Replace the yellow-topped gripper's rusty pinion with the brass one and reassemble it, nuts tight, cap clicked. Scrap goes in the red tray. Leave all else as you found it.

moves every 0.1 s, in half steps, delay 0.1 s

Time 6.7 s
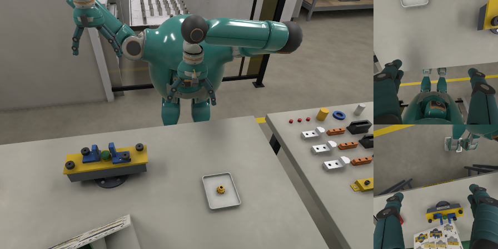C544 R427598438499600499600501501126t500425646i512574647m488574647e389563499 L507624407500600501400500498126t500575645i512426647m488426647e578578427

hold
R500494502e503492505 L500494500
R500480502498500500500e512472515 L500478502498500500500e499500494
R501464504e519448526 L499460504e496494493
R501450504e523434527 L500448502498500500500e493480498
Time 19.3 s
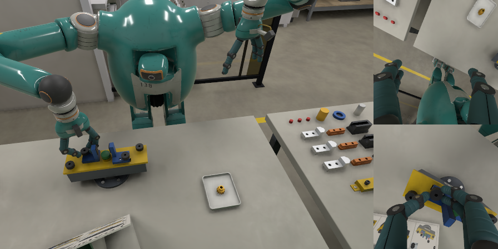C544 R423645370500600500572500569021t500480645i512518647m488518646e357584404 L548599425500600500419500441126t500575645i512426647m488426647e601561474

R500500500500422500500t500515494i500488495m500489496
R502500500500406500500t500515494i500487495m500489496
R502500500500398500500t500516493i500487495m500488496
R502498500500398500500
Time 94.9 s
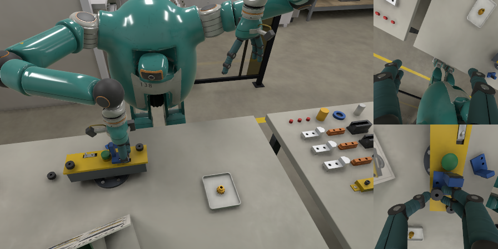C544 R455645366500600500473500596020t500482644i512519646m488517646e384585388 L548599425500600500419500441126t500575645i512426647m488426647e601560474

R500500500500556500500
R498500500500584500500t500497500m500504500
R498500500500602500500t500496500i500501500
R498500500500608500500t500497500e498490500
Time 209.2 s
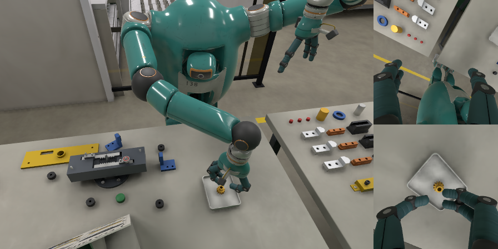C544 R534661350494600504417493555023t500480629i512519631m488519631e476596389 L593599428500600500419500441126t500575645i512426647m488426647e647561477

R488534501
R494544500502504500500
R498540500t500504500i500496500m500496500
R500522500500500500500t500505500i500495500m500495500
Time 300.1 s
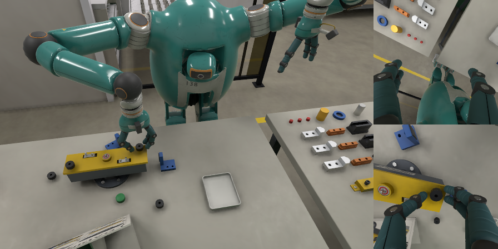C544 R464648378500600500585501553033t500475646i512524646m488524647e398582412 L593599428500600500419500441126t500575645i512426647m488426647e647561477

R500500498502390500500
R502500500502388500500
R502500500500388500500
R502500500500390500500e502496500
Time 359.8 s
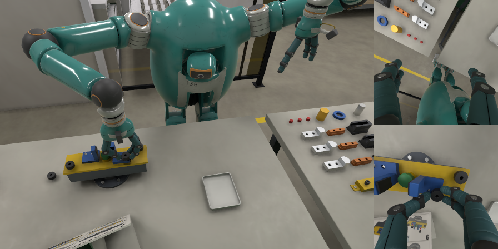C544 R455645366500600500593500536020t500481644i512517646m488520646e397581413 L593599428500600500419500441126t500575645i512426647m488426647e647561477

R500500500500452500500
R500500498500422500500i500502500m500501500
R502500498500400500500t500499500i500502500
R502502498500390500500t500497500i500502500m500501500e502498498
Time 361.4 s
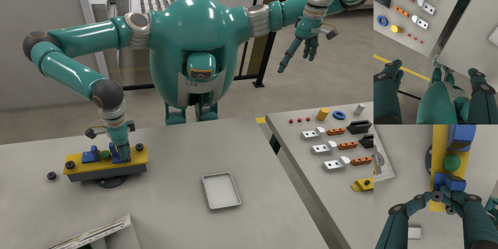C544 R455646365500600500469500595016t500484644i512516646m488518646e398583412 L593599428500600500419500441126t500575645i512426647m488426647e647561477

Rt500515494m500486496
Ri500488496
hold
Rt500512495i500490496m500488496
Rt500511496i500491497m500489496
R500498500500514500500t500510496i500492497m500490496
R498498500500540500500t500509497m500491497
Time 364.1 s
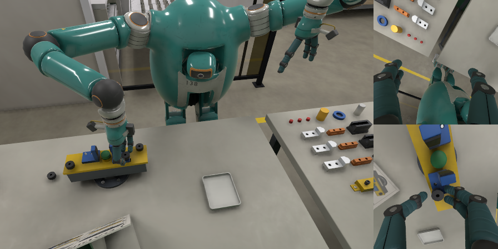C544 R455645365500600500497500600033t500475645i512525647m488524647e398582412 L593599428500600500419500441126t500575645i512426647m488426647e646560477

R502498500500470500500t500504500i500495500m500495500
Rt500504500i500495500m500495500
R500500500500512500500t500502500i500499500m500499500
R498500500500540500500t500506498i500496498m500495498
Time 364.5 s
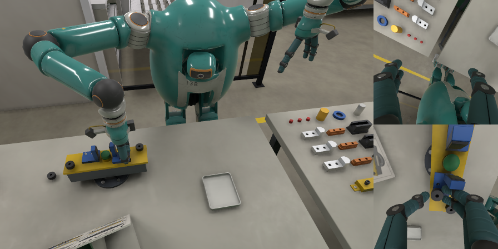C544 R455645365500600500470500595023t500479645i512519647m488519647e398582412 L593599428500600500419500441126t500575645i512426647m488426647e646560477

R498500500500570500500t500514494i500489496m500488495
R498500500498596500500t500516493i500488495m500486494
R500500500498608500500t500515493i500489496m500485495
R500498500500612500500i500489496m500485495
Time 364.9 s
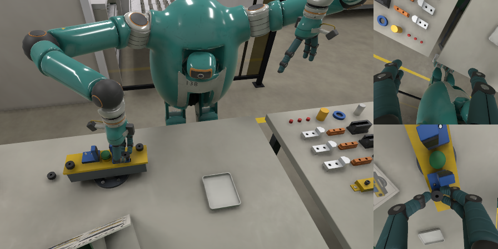C544 R455645366500600500517500599017t500483644i512516645m488518646e397582413 L593599428500600500419500441126t500575645i512426647m488426647e647560477

R500498500500608500500t500518492i500486495m500483494
R500500500500602500500t500515494i500489496m500486495e498494502
R500500500500580500500t500508497i500495498m500493498
R500498500500552500500t500500499i500501500m500501500
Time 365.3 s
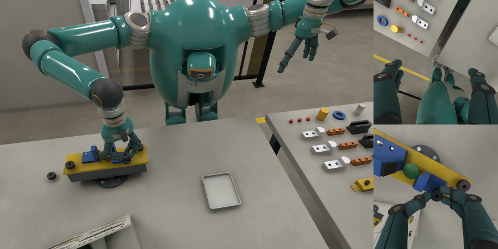C544 R455645366500600500582500557016t500483644i512515645m488517646e397581413 L593599428500600500419500441126t500575645i512426647m488426647e646560477

R500498500500526500500t500499500i500502500m500502500
R500500500t500498500i500503500m500503500
R500500500500488500500t500497500i500504500m500503500
R500500500500464500500t500497500
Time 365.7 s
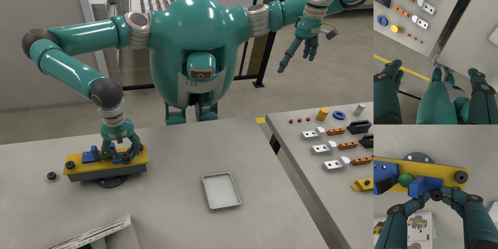C544 R455645366500600500594500535021t500481644i512518645m488520646e397581413 L593599428500600500419500441126t500575645i512426647m488426647e647560477

R500500498500436500500t500498500
R500500498500410500500t500498500i500502500m500502500
R500500498500394500500t500498501i500502501e502498498
R502502498500388500500
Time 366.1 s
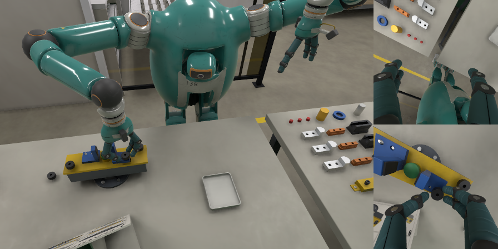C544 R455645366500600500570500572027t500478644i512521645m488522647e397582413 L593599428500600500419500441126t500575645i512426647m488426647e647560477

R502500500500390500500t500498501i500502501m500501500
R502500500500398500500m500501500
R500500500500418500500t500504500i500496500m500495500
R500500500500444500500
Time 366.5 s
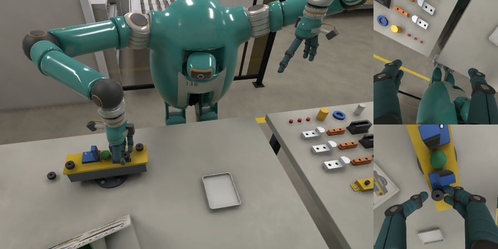C544 R455645365500600500497500600030t500476645i512523646m488524647e397582412 L593599428500600500419500441126t500575645i512426647m488426647e647561477

R500500500500468500500t500504500i500495500m500495500
Rt500499500i500501500m500499500
R500500500500514500500t500506498i500496499m500495498
R500500500500542500500t500516494i500489496m500487496
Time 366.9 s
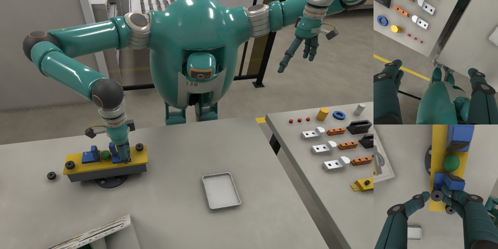C544 R455645365500600500469500595023t500480645i512519646m488520647e398583412 L593599428500600500419500441126t500575645i512426647m488426647e647561477

R498500500500570500500t500525488i500481492m500480492e500492502
R498500500500594500500t500518492i500486495m500483494
R498498500500608500500t500516493
R500500500500612500500t500515494i500488496
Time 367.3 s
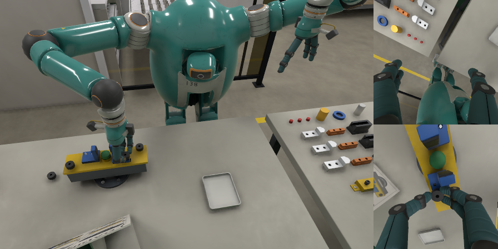C544 R455645366500600500517500599015t500484644i512516645m488518646e397582413 L593599428500600500419500441126t500575645i512426647m488426647e647560477

R500498500500608500500t500516493
R500498502500602500500t500517493i500487496m500483494
R500500502500582500500t500509496i500494498m500492497
R500500500500552502500t500501500i500501500m500501500
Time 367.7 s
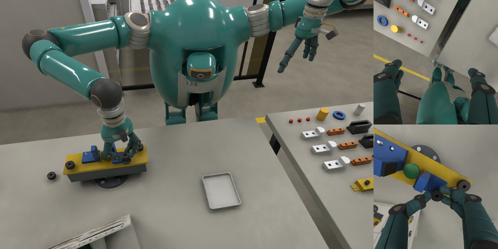C544 R455645366500600500582500557016t500484644i512515645m488517646e397582413 L593599428500600500419500441126t500575645i512426647m488426647e647560477

R500500500500526502500t500499500i500502500m500502500
Rt500498500i500503500m500502500
R500500498500488500500t500497500i500503500m500503500e500492502
R500500498500464500500t500495500i500505500m500504500
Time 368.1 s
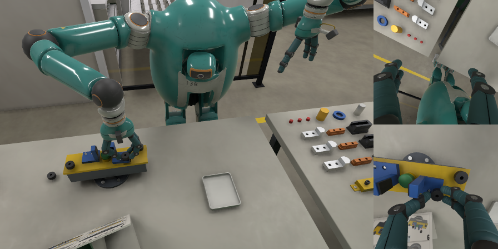C544 R455645366500600500594500534020t500482645i512517646m488520646e397582413 L593599428500600500419500441126t500575645i512426647m488426647e647560477

R502500498500436498500t500495500i500506500m500504500
R502504500500408500500t500496501i500506501
R500500498500392500500t500497501i500503501m500501500
R500498498500388500500
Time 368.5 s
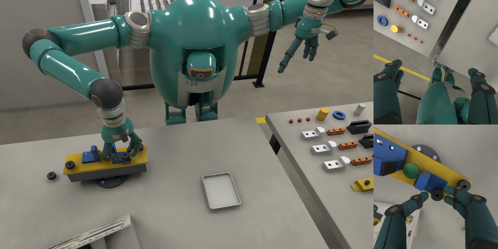C544 R455646366500600500570500572030t500476645i512524646m488524646e397581413 L593599428500600500419500441126t500575645i512426647m488426647e646560477

R502500500500392500500
R502500500500398500500
R502500500500418500500t500505500i500495500m500495500e500496500
R500500500500444500500
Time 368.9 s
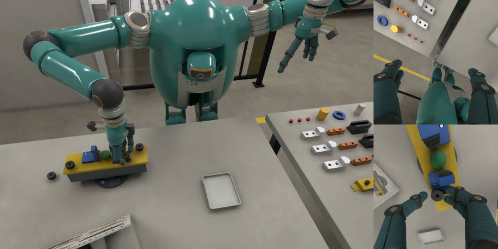C544 R455645365500600500497500600033t500475646i512525647m488524646e398583413 L593599428500600500419500441126t500575645i512426647m488426647e646560477

R500500500500468500500t500505500i500495500m500495500
Rt500504500i500495500m500495500
Rt500503499i500498499m500498499
R500500500500500500500t500511495i500492497m500491497
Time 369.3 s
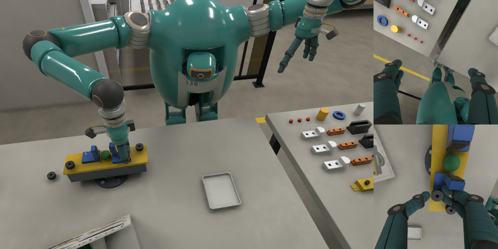C544 R455645365500600500469500595022t500481646i512519647m488520647e398582412 L593599428500600500419500441126t500575645i512426647m488426647e646560477

Rt500514494i500490496m500490496
R500500498500514500500t500508497i500494498m500492498
R498498500500540500500t500511495i500491497m500489496
R498498500500570500500t500514494i500489496m500487495
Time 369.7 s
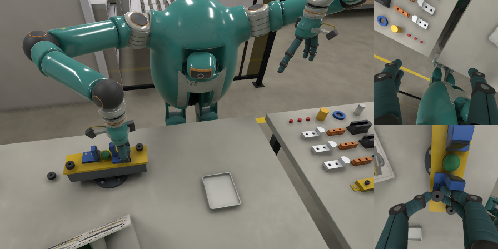C544 R455646365500600500473500596017t500484644i512517646m488518646e398582412 L593599428500600500419500441126t500575645i512426647m488426647e646560477

R498498500500594500500
R500498500500606500500t500515494i500489496m500485495
R500498500500610500500
R500498502500606500500m500486495
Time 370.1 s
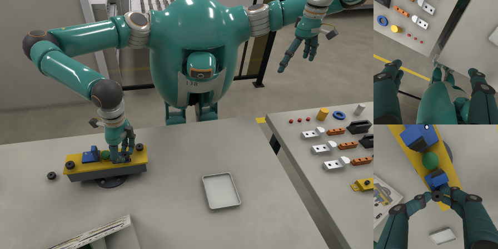C544 R455645366500600500536500593016t500484644i512516645m488518646e397582413 L593599428500600500419500441126t500575645i512426647m488426647e646560477

R500500502500600500500e500490502
R500500500500580502500t500507497i500495498m500493498
R500498500500552502500t500500499i500500501m500499500
R500500500500526500500t500499500i500502500m500501500
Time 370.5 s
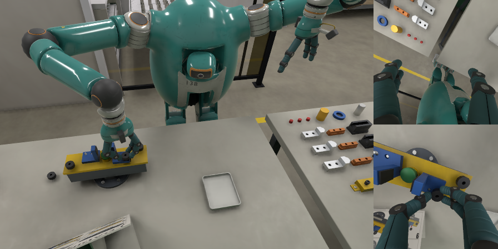C544 R455645366500600500588500547016t500484644i512516645m488518646e397581413 L593599428500600500419500441126t500575645i512426647m488426647e646560477

Rt500498500i500503500m500503500
R500500500500488500500t500497500i500504500m500504500
R500500500500466500500t500495500i500505500m500505500
R500500498500438500500t500495501i500506501m500503500
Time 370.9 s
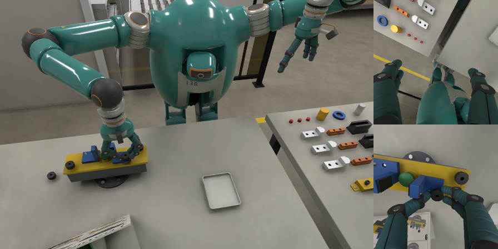C544 R455645366500600500592500540022t500481644i512519646m488521646e397581413 L593599428500600500419500441126t500575645i512426647m488426647e646560477

R500500498500410500500t500496501i500504501
R502500498500394500500t500497501
R502500498500390500500
R502500500500394500500
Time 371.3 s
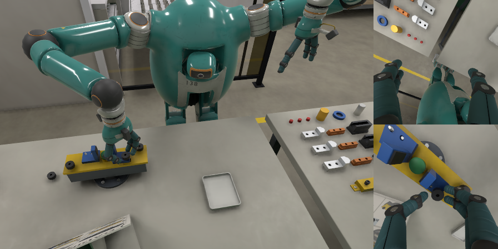C544 R455645365500600500552500585031t500476645i512524647m488524646e397582413 L593599428500600500419500441126t500575645i512426647m488426647e646560477

R502500500500400500500e500496500
R500500500500418500500t500505500i500494500m500495500
R500500500500444500500
R500500500500468500500t500505500i500494500m500495500
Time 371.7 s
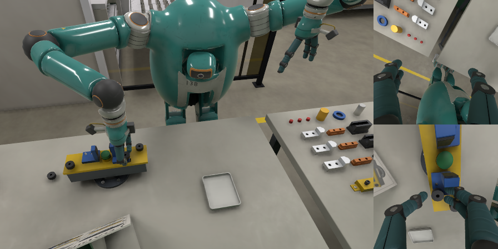C544 R455645365500600500483500599031t500476646i512524647m488523646e398582412 L593599428500600500419500441126t500575645i512426647m488426647e646560477

Rt500502500i500498500m500498500
R500500500500514500500t500507497i500495498m500495498
R500500500500542500500t500515494i500488496m500488496
R498500500500570500500t500522489i500482493m500482493
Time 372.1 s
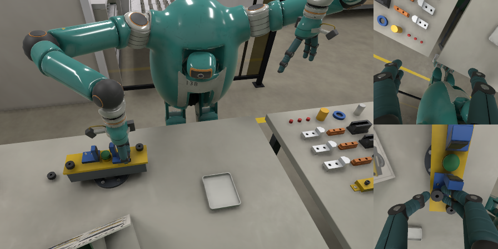C544 R455645365500600500474500596020t500481645i512518647m488519646e398582412 L593599428500600500419500441126t500575645i512426647m488426647e646560477

R498500500500592500500t500515493i500488495m500486495
R498498500500604500500t500515494
R498498500500610500500t500514495i500488496
R500498500500608500500e498494502
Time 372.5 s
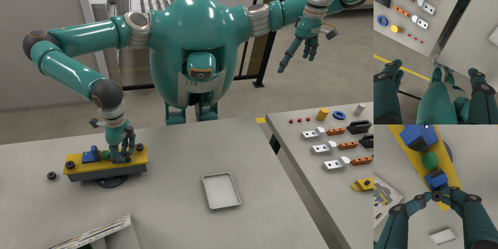C544 R455646366500600500535500594016t500484644i512516646m488518646e397582413 L593599428500600500419500441126t500575645i512426647m488426647e646560477

R500500502500600500500t500515494m500486495
R500500502500580500500t500508497i500494498m500493498
R500498500500552500500t500500499i500500499m500500501
R500500498500526500500t500499500i500502500m500502500
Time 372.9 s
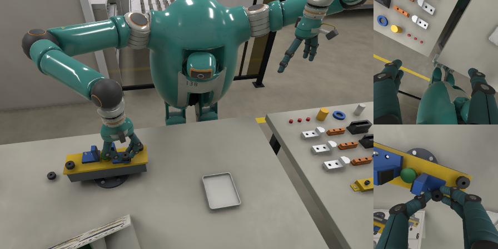C544 R455645366500600500588500547016t500484645i512516646m488518646e397581413 L593599428500600500419500441126t500575645i512426647m488426647e647560477

Rt500498500i500503500m500502500
R500500500500488500500t500497500i500504500m500503499
R502500500500464500500t500494500i500505500m500504499
R502500498500438500500i500506500m500503500
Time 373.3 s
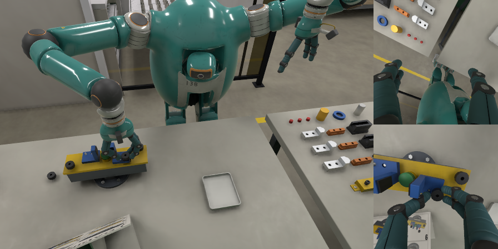C544 R455645366500600500592500540022t500481645i512519646m488521646e397581413 L593599428500600500419500441126t500575645i512426647m488426647e647560477

R500500498500412500500t500496501i500504501e504494498
R500500500500394500500
R502500500498390500500
R502502500500394500500t500499500
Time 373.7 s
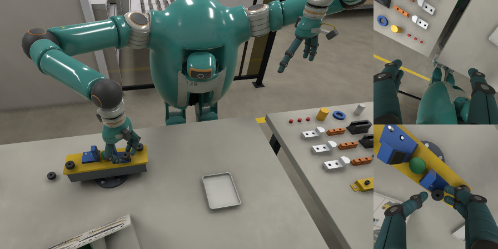C544 R455645365500600500552500585032t500475645i512525647m488524646e397581413 L593599428500600500419500441126t500575645i512426647m488426647e646560477

R502500498500400500500
R500500498500418500500t500505500i500494500m500495500
R500500500500444500500t500505500
R500500500500468500500t500505500i500494500
